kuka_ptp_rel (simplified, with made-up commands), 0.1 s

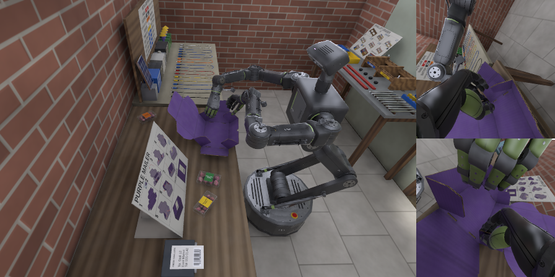R joints 74 44 -73 85 103 -63 -62, 546 -153 54, 25 2 -97, -2 100 1, 0, tips 15 41 124, 22 53 125, 4 52 124, -13 51 121, -27 50 109. L joints 91 15 -87 110 60 -58 9, 423 -119 127, 44 0 -90, -6 100 -3, 39, tips 15 -19 124, 21 -73 125, 5 -74 125, -12 -69 121, -28 -74 110. Torso joints 303. Base. Camera 561 972 905, 0 -73 -68, -100 -4 4

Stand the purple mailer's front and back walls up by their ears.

R: PTP_REL {A1 -0.44, A2 0.78, A3 -0.12, A4 1.46, A5 -0.93, A6 1.08, A7 0.51}
L: PTP_REL {A1 0.07, A2 3.92, A3 1.01, A4 2.88, A5 3.19, A6 -0.25, A7 -1.52}
L: GRIP(40.2)
